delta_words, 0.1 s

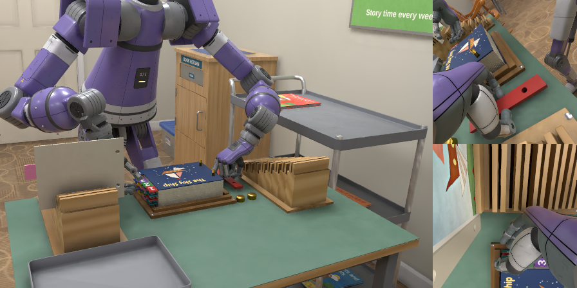R -189 446 1021, 86 50 -11, -49 87 6, 27, tips 15 26 124, 21 68 125, 4 68 125, -12 69 122. L 58 536 1268, 1 100 1, 89 -1 45, 12, tips 17 -28 106, 18 -65 107, 7 -45 63, -10 -43 56. Base. Camera 538, 1 31 95, 100 -4 0

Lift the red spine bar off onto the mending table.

R right 0 open 1t500500500i500501500m500500500r500500500 L down 6 tipaway 0 close 12t501496497i501507497m500500500r500500500 B500500500
